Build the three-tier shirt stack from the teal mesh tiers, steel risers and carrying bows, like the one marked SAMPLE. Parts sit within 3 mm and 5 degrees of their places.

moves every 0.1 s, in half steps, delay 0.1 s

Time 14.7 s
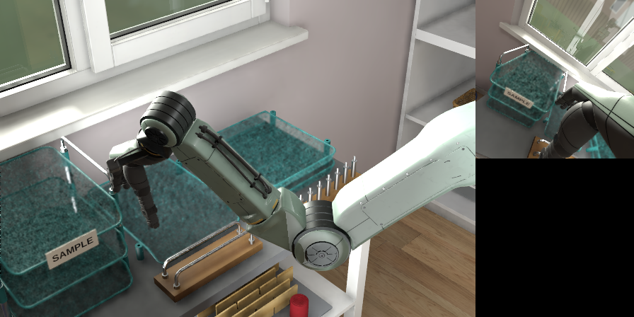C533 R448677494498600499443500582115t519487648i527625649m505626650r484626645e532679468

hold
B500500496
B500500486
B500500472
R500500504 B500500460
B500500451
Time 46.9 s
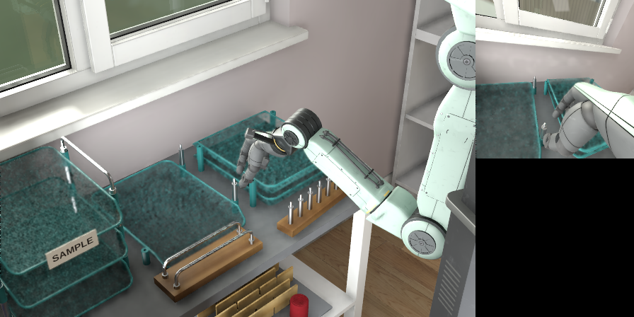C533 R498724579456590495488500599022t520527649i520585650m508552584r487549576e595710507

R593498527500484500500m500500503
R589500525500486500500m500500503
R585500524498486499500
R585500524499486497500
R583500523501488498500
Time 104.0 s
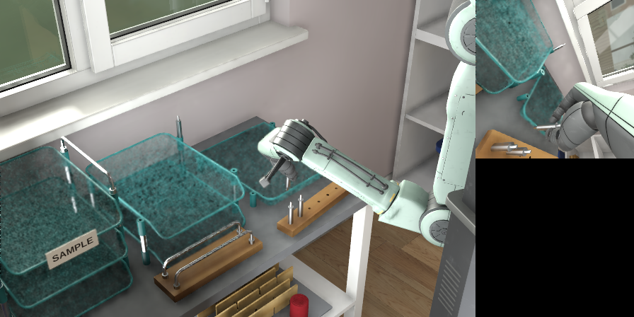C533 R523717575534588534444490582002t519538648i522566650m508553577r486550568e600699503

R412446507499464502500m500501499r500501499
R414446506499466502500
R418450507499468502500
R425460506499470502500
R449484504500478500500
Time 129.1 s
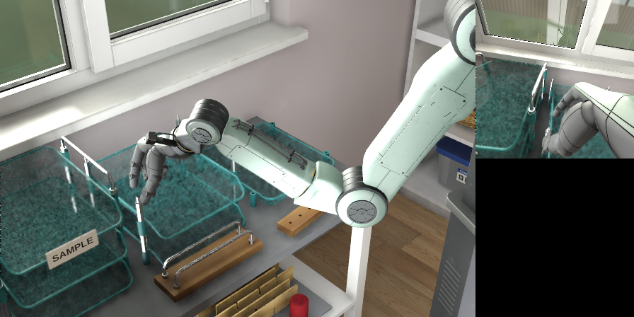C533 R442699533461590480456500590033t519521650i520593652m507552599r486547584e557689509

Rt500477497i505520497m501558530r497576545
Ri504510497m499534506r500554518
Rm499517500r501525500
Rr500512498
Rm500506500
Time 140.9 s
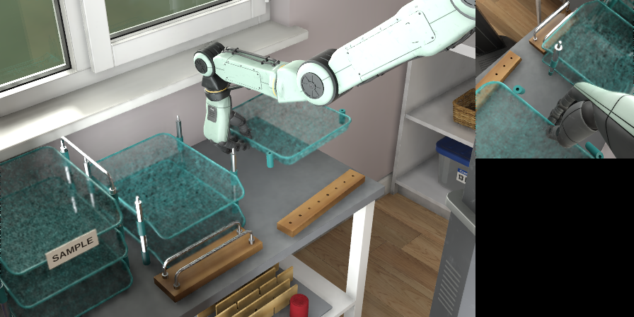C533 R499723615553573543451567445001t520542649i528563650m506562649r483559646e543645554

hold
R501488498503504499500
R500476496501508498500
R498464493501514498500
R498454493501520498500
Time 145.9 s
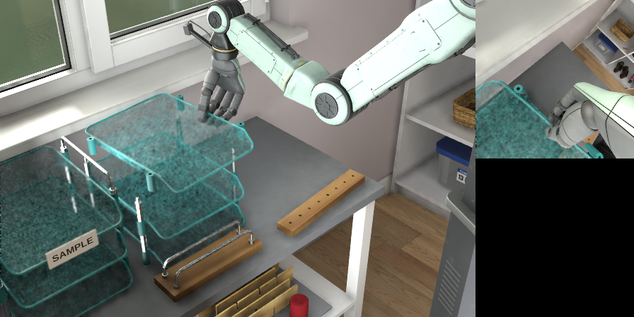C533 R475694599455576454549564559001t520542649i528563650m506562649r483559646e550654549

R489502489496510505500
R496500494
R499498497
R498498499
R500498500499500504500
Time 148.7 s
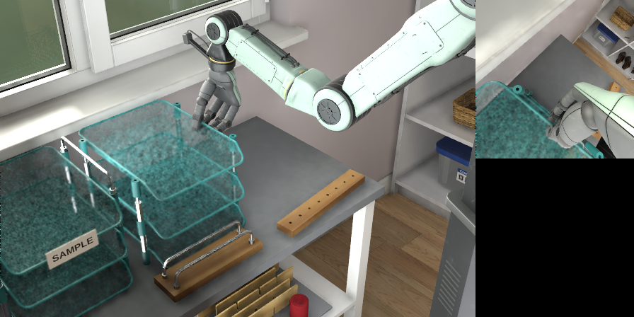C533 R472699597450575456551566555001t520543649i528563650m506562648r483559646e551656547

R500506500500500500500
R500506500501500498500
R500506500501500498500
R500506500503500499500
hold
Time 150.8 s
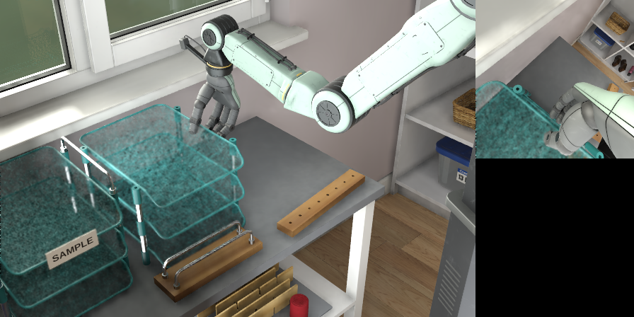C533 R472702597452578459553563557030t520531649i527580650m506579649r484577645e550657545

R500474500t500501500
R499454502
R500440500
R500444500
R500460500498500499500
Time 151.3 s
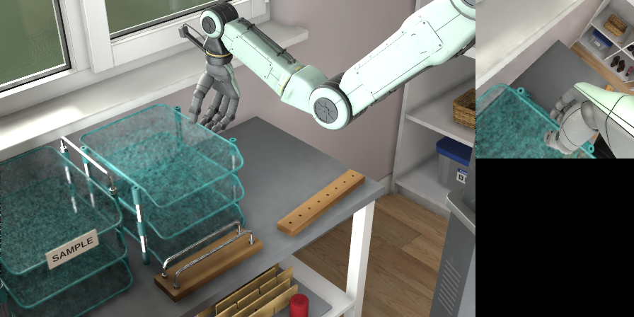C533 R472692597452578459553563557028t519533649i527580650m506579649r484580645e549655547

R500478500
hold
hold
hold
Rt500497501i500504501m500502501
Rt500485503i501518503m500512503r501490494
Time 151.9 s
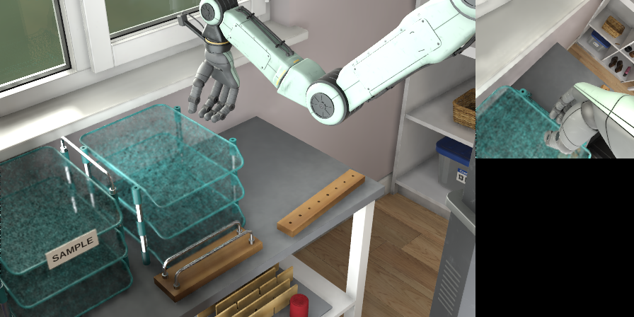C533 R472687597452577458553563557028t519533649i527580650m506579649r484580645e548653548

Rt500470502i503533501m501527503r502473476
Rt500464499i503535498m502535500r503468451
Rt500470496m502529498r500482451
Ri501513497m502520497r501498467
Rr501502484
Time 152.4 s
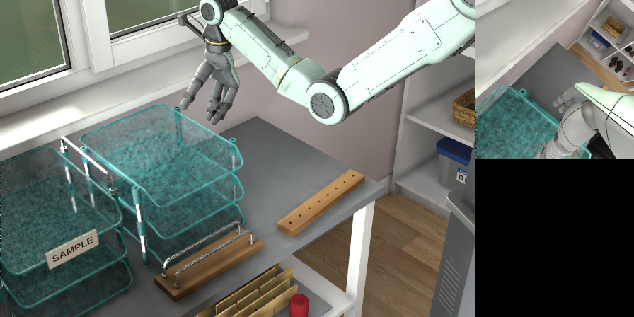C533 R472687597452577458553563556105t519494649i530620651m507616652r486547597e548653548

Rr500500492
Rt500501500i500498501m500499500
R498496499503498499500t500504501i500494501m500495500
R498490499503494497500t500507501i500491501m500492500
R497490497507486492500t500509501i500490500m500490500
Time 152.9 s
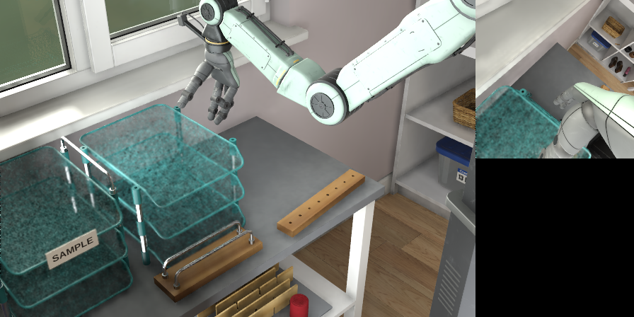C533 R472687597453578459553562557114t519489648i530622650m508624650r486548580e547653548

R497496497512478490500t500510500i500490499m500489500
R496500494516474487500t500510500i500490500m500489500
R496502494518474486500t500510500i500491500m500490500
R495502492520472488500t500511500i500490500m500490500
R495502492519472490500t500511500i500490500m500489500
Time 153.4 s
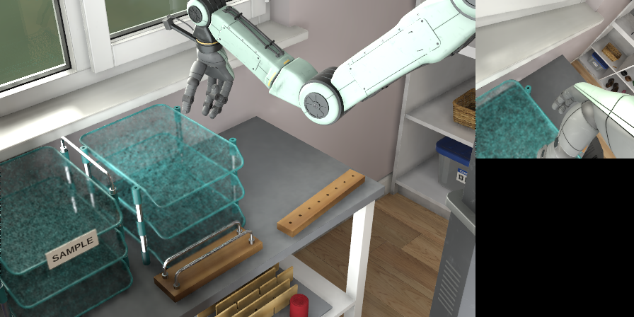C533 R472686596470587461546549574082t519505649i530605650m508607650r486548580e543652545

R497502492521472491500t500510500i500489500m500489500
R497502492521472491500t500510500i500489500m500489500
R497502492523472491500t500510500i500489500m500490500
R498502489522472493500t500509500m500490500
R499504485521472495500t500509500i500495500m500495500
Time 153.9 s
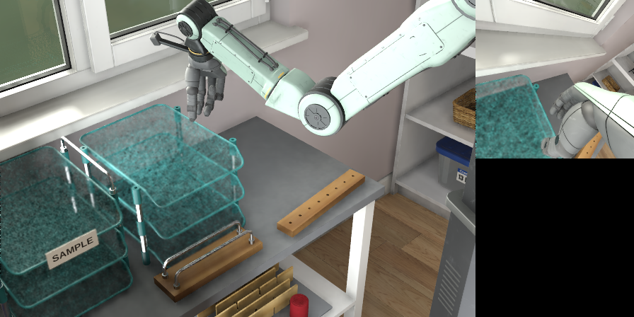C533 R472687594488596473526529592048t519521649i530588650m508589650r486548580e543655538

R499504480523472496500t500503500i500496500m500495500
R501504475523472496500t500504500
R504504467522472498500t500502500m500499500
R508504456522472500500t501508498i500496499m500497499r500500498
R513504445523474500500t500502500i500499500m500499500r501500500
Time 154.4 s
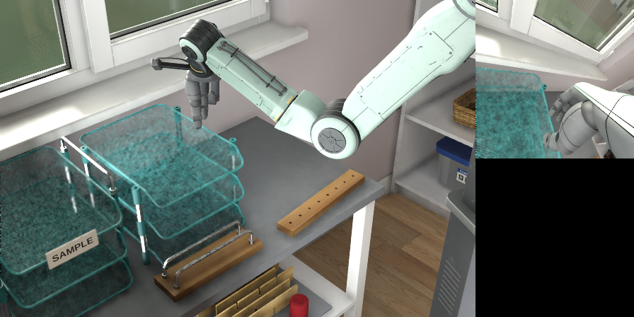C533 R472688589497600492500508600033t519529649i530581650m508582650r486548580e549663528

R517504427521476502500
R520506407518478503500r500500501
R524506398516482502500
R525504394512486502500
R524504393512484502500
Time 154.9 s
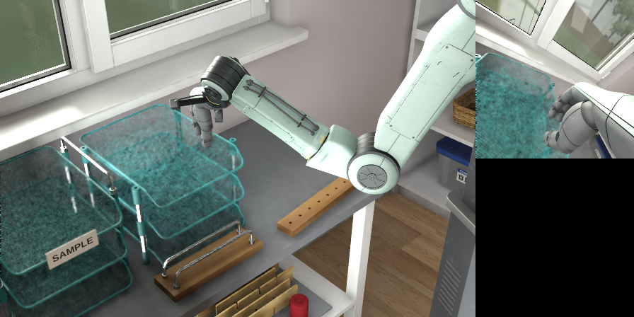C533 R477689568495599512478487597030t519531649i530580650m508581650r487548579e566673513

R523506395514482503500
R522506397515478506500
R521508401517476506500
R516510412519474507500
R512514423520472510500
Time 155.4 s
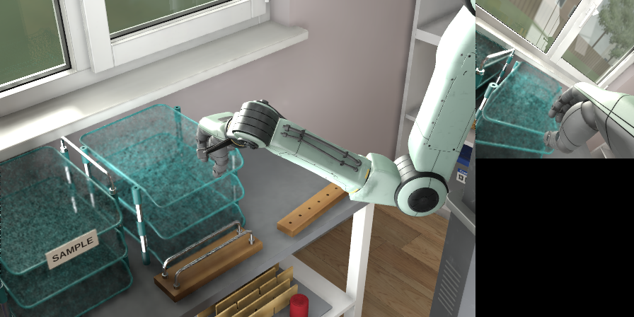C533 R483690540487596526461471587030t519531649i530580650m508581650r486548580e585679503

R510536433517472511500
R510562440515474510500
R508586452512480509500
R507600466508486507500
R503602480504492506500
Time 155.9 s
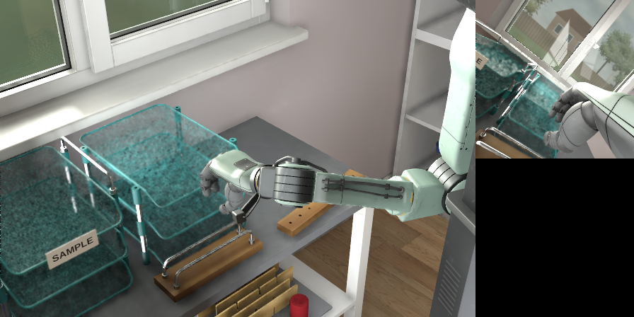C533 R485702522471588537445453569030t519531649i530580650m508581650r486548580e604680505

R502596490501496503500
R501574496
R501548498
R500524500
R500510500
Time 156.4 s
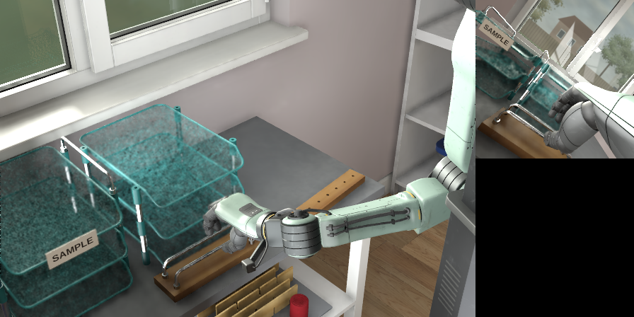C533 R486724519468587538444450566030t519531649i530580650m508581650r486548580e606679506

R500504500500498500500
hold
hold
R495518509t500502500i500498500m500499500
R487536517t500506500i500495500m500495500
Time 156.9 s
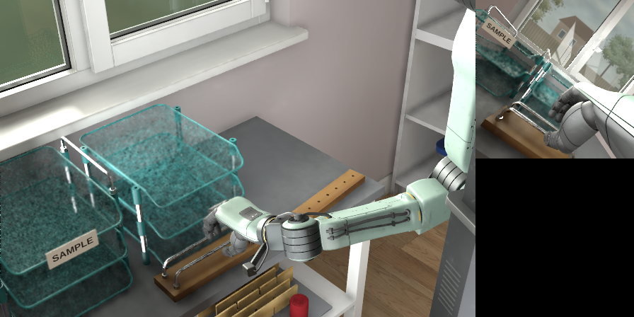C533 R485725519467587538443450565030t519531649i530580650m508581650r486548580e606679506

R485542518t500506500i500494500
R485538516t500506500i500494500m500495500
R492522510t500505500i500494500m500495500
Rt500505500i500494500m500495500
Rt500505500i500494500m500495500
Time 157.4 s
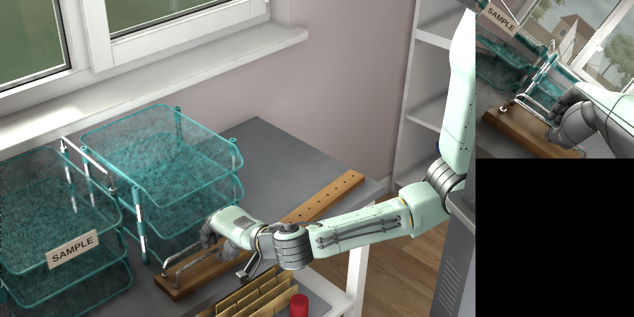C533 R482735523467587538443450565015t520539649i530572650m508574650r486548580e603680504

Rt500505500i500494500m500495500
Rt500506500i500494500m500495500
Rt500501499i500498499m500495500
R500502500t500500499m500497500
Rt500509497i499494498m500498498r500500499
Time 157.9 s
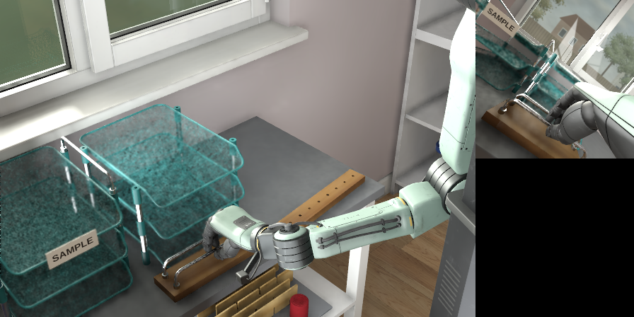C533 R482735523467587538443450566005t520543650i531566651m508567650r486548580e603680504

Rt501516496i499491498m500496497r500500497
Rt502520494i498489497m499494496r500500496
R500498500m499493497r500500496
R500484500r500500497
R499466502i497489496r500500497
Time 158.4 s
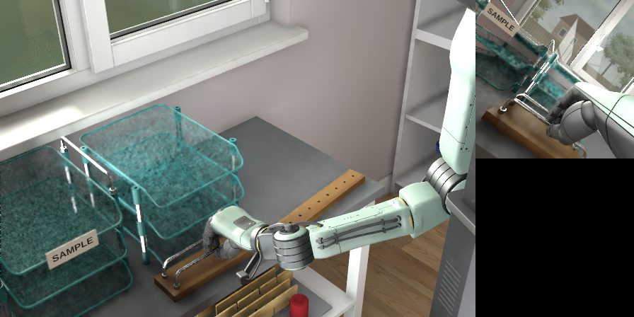C533 R482735523467587538443450566003t520544649i532566651m508566650r486548575e603680504

R499438502r500501497
R499414502
R497402501500498500500t502518494r500501497
R495396502500496500500
R490396505500492500500r500501497
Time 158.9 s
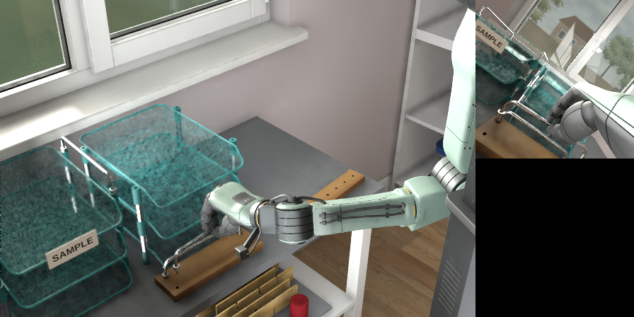C533 R482716523467587537443450565003t519544649i531565651m508567650r486549571e605680505

R486396510500488500500
R478402513500482500500
R469412518498476499500r500502499
R462438522499470497500
R457466522501466498500
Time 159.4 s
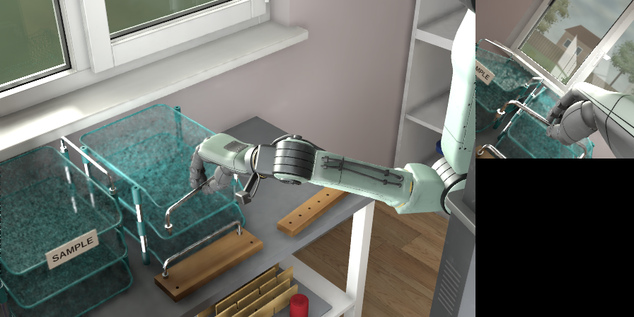C533 R477689526463587531433452557002t519544649i531565651m508567650r486551568e602680504

R457482524500464500500
R458490525499464502500
R458492525499466502500
R457494524500466500500
R455494523500466500500
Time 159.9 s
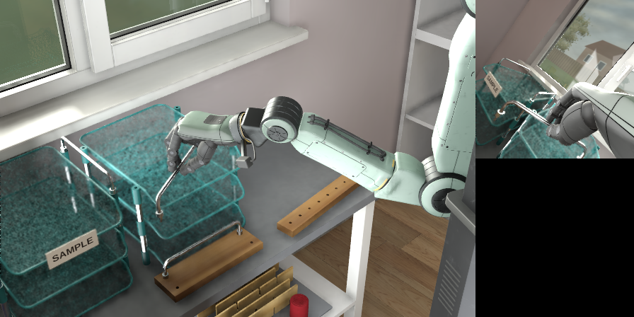C533 R464683532456588517418452532002t519544649i531565651m508567650r486552567e595680504

R454492525499464502500
R454494525499464502500
R453492527499464502500
R451492526499464502500
R452492525499464502500
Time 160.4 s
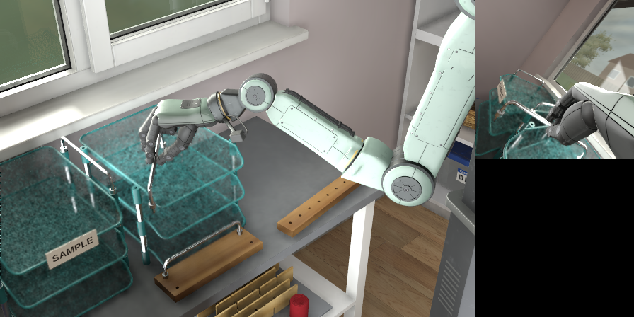C533 R451681538452588501412452502002t519544649i531565651m508567650r486552567e579677512

R452492525499464502500
R452490525499464502500
R454490525499464502500
R454490525500464500500
R455492523500466500500
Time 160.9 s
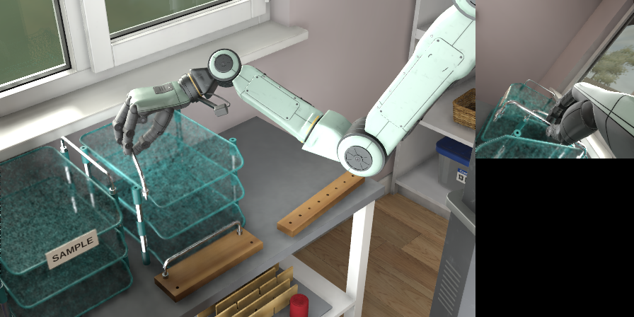C533 R438678545453587484418450472002t519544649i531565651m508567650r486552567e559669527

R457492522500470500500t503518494
R462494520500472500500
R468494518500476500500
R470496516500478500500
R476502512500482500500
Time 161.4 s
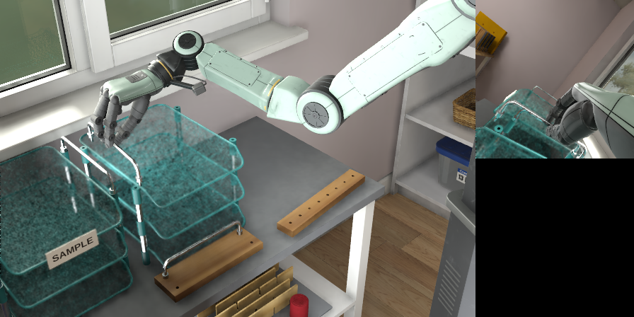C533 R427677550460587471430450449002t519544649i531565651m508567650r486552567e540652541

R484510509500488500500
R492510505500494500500
R497502501
hold
R500500500
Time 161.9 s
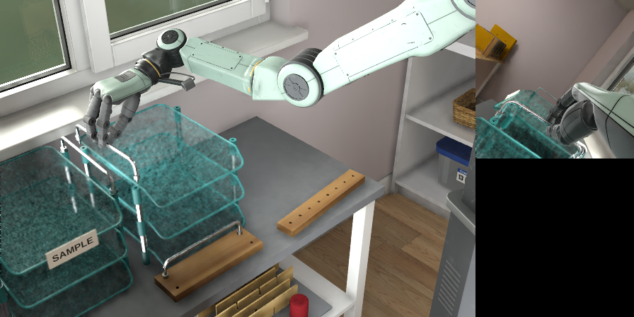C533 R423678552463586466436450442002t519544649i531565651m508567650r486552567e533641547

R500500500
hold
hold
hold
R502502501496506500500
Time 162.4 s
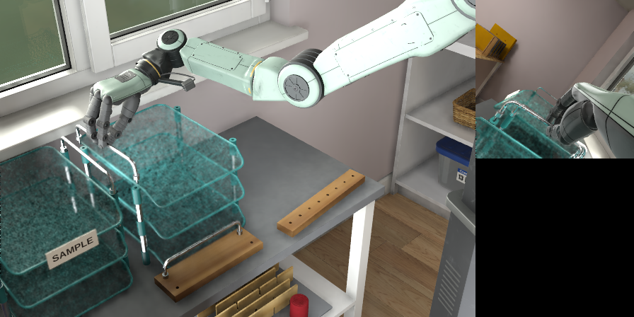C533 R423678552463587467435450442002t519544649i531565651m508567650r486552567e533642546

R504506501493510502500
R504508500495508502500
R503506499
R500508500
R500510500
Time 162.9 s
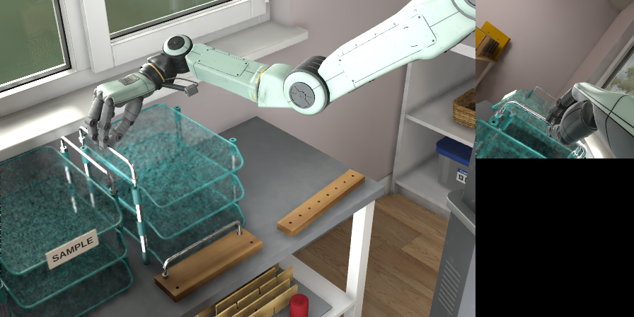C533 R423680552460585466433447448002t519544649i531565651m508567650r486552567e535645545

R502508501t504518494m499493496
R502508501
R500510500
R500510500
R500510500
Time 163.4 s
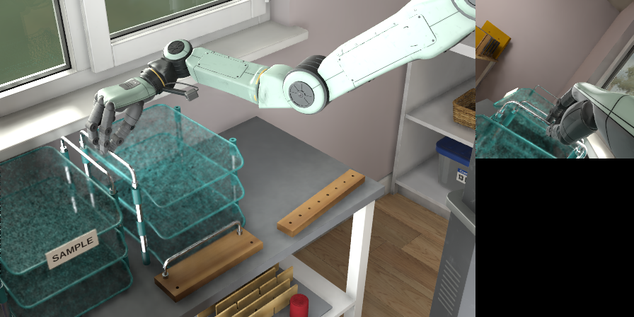C533 R423683552460585465433447448003t519544649i531565651m507567650r486552567e535645545

R500508500
hold
hold
Rt503516495m500494497
Rt501507498i499496498m500497499
Rt500499500i500501500m499500500
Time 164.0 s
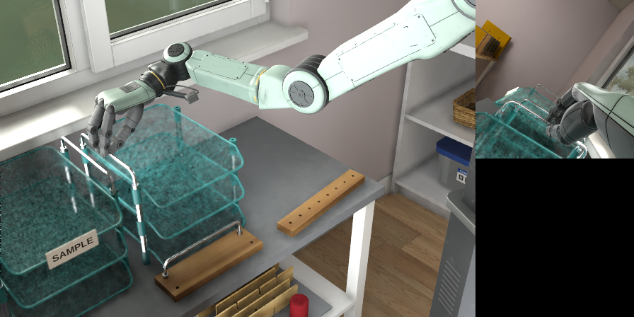C533 R423684552460585465433447448003t519544649i531565651m508566650r486552567e535645545

Rm500501500
Ri500501500
Rt501500500i500501500m500501500
Rt500499500i500502500m500502500
Rt500495500i499506500m500505500r500499502
Rt500492499i500511500m500509500r500498506
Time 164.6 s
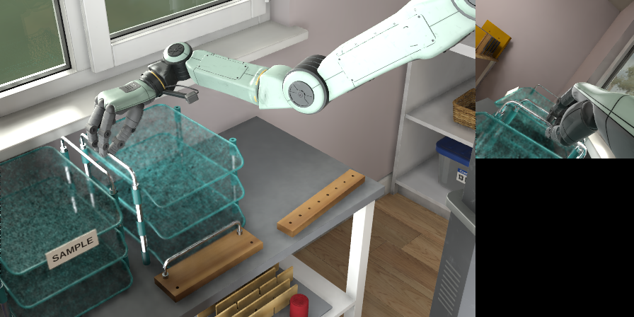C533 R423684552460585466433447448008t519541649i531568651m507569650r486552567e535645545

Rt500491499i500511499m500511500r500499506
Ri500508499m501509500r500499507
Rm501504500r500499506
Rr500498505
Rm500499500
